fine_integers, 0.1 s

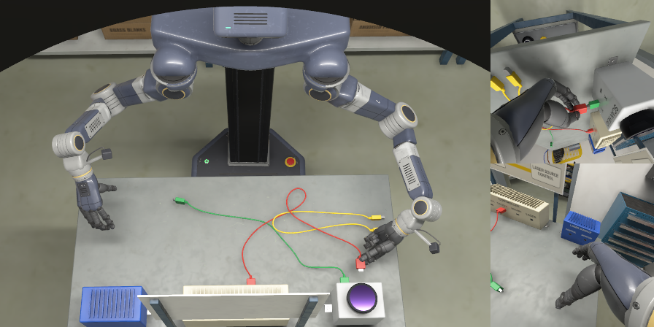R 401 -401 148, 0 37 -93, 100 0 0, 96, tips 15 -12 123, 21 106 124, 4 106 125, -13 107 122, -28 104 102. L 530 341 77, 51 -85 -9, 8 -6 99, 7, tips 15 -35 125, 24 -58 126, 6 -56 125, -10 -43 56, -22 -42 51. Base. Camera 1004 -3 1866, -40 0 -92, -1 100 0
40109,-40106,14838,-20108,-20120,-3887,9600,1495,-1204,12306,2111,10565,12424,395,10633,12532,-1255,10668,12163,-2815,10436,10223,53004,34055,7669,16109,4756,3822,717,1526,-3487,12475,2419,-5761,12561,634,-5647,12530,-1027,-4251,5613,-2190,-4190,5119,0,0,0

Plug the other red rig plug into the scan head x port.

40117,-40127,14826,-20106,-20119,-3884,9600,1492,-1200,12307,2112,10562,12425,393,10631,12533,-1256,10666,12164,-2815,10434,10224,54255,35273,6206,15844,5147,3712,0,1614,-4835,12066,2287,-5123,12353,587,-4999,12219,-1055,-4225,5585,-2125,-4108,5156,2,-1,-1
